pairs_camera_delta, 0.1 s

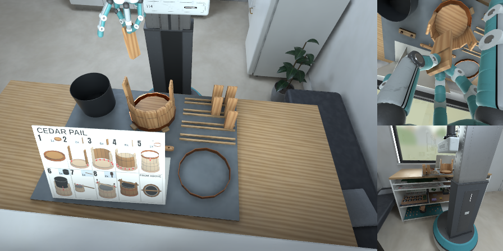R -199 -326 749, -8 63 77, 77 53 -35, 8, tips 0 -12 147, 97 -32 142, 7 10 146, -7 9 147, -89 -29 145. Base. Camera 1704, 2 -56 -83

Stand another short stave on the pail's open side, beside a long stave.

position x=-42 y=+4 z=+33 rotation rx=-0.2 ry=-3.9 rz=-4.0 grip=-8 thumb thumb_x=+0 thumb_y=+15 thumb_z=-9 index index_x=+3 index_y=-1 index_z=-2 middle middle_x=-6 middle_y=-9 middle_z=-6 ring ring_x=+5 ring_y=-12 ring_z=-7 little little_x=+0 little_y=+0 little_z=+0 | base forward=+0 left=+0 turn_left=+0.0
